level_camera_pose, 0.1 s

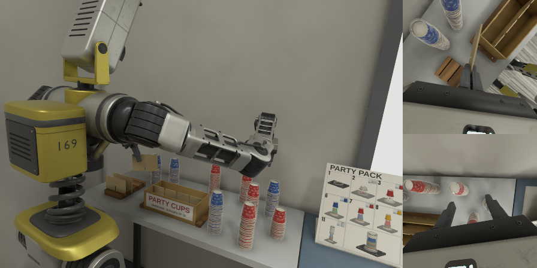R 272 332 1004, 7 92 40, 98 0 -18, 69. L -259 380 1082, 36 93 3, 3 2 -100, 2. Base. Camera 555, 2 22 98, 100 -7 0
R568583501507592540598500482069 L435595520536593503503502400002 B500500500

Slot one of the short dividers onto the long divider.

L444596514536593509518502402000
